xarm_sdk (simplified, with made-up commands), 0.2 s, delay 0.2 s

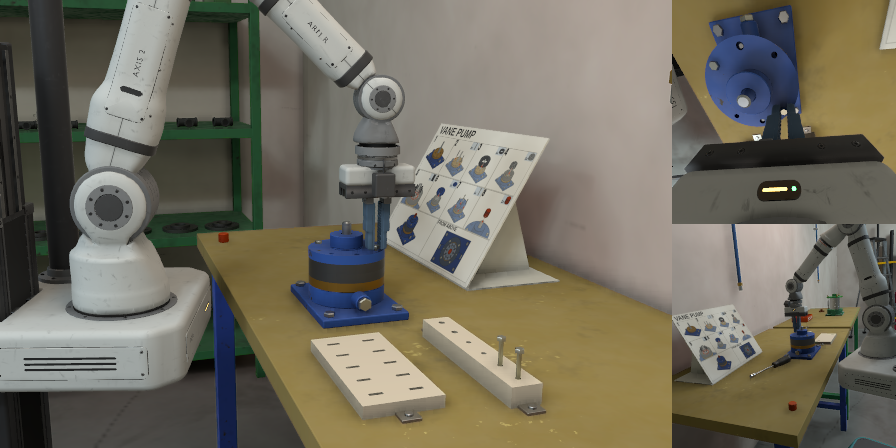R 454 34 114, 0 0 -100, 98 20 0, 9. Base. Camera 352 -1056 368, 3 98 -20, 100 -3 0
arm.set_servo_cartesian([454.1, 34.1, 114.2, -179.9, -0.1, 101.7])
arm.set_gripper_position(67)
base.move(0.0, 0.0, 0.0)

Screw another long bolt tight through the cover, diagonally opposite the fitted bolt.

arm.set_servo_cartesian([455.6, 32.6, 114.0, -180.3, 0.3, 51.7])
arm.set_gripper_position(2)
base.move(-0.1, 0.0, 0.0)
